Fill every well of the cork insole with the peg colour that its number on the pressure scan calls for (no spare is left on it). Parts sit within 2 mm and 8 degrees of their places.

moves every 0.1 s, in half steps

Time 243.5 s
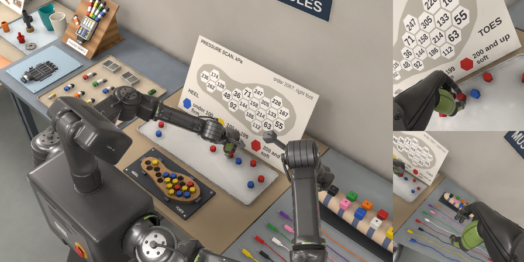C545 R559753443486598490570518569038t515521624i524573625m506573625r490540566l479539559e542732361 L518835552500600500446500416007t515470624i515438626m506457571r490460562l479461556e432758536

L489462494500496500500
L477460489500490500500
L463468481500482500500e486478511
L452480472500474500500
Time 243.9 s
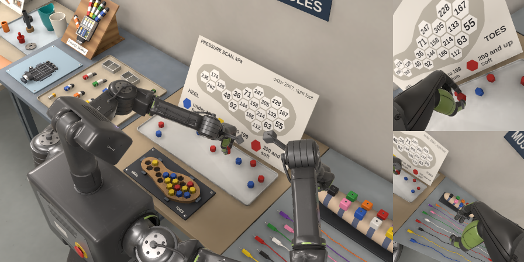C545 R559753443486598490570518569038t515521624i524573625m506573625r490540566l479539559e542732361 L515828550500600500450500413007t515469624i515438626m506457569r490459562l478460555e429754539

L440490467499468501500
L434496461499466501500
L430498460500464500500e485502507
L429500458500462500500
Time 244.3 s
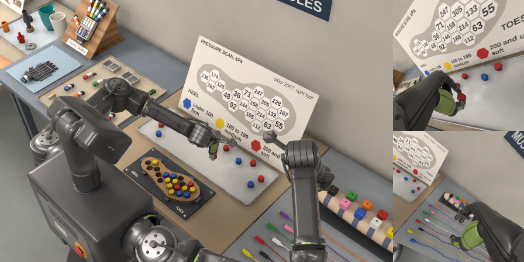C545 R559753443486598490570518569038t515521624i524573625m506573625r490540566l479539559e542732360 L500826541500600500476500403007t515469624i515438626m506457569r490459562l478460555e424754541

L429498458499462501500
L432498458499462501500
L430500460499462501500e492516500
L430500460499462501500e492516500
